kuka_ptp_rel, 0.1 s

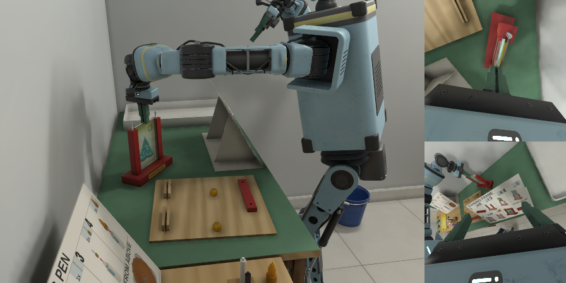R joints 76 64 -24 131 -77 81 43, 375 -210 466, 39 63 -68, 48 -76 -43, 110. L joints 106 43 -102 68 99 -79 -65, 577 345 214, 1 -8 -100, 100 1 1, 3. Torso joints 495. Base. Camera -233 1371 652, 43 -82 -38, -89 -46 -1

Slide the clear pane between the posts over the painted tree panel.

L: GRIP(1.3)
